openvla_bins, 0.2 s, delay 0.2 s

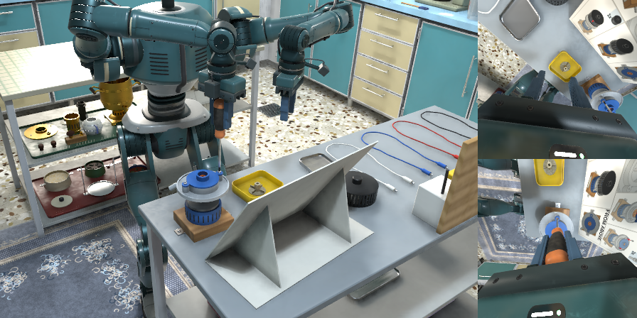R -43 -93 1174, -3 86 51, 79 34 -52, 29. L 135 -130 1329, -3 86 51, -38 46 -80, 47. Base. Camera 822, 2 -86 -51

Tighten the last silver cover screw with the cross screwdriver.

128 125 126 129 91 106 0 128 128 128 128 128 128 110 128 128 128
